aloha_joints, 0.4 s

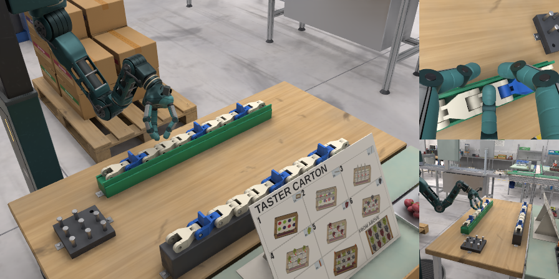R joints 72 31 117 -7 -88 130, 152 -532 144, -42 -57 -71, -75 65 -8, 26, tips 0 -21 152, 18 11 152, -18 11 153. Torso joints 588. Base. Camera -378 -1499 921, 48 64 -59, 78 -62 -4
[1.254, 0.537, 2.048, -0.115, -1.530, 2.271, 0.17, 0.000, -0.021, 0.152, 0.018, 0.011, 0.152, -0.018, 0.011, 0.153, 0.588, 0.000, 0.000, 0.000]

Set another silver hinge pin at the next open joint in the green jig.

[1.524, 0.667, 1.895, 0.065, -1.611, 2.409, 0.17, 0.000, -0.021, 0.153, 0.019, 0.010, 0.152, -0.019, 0.010, 0.152, 0.588, 0.000, 0.000, 0.000]
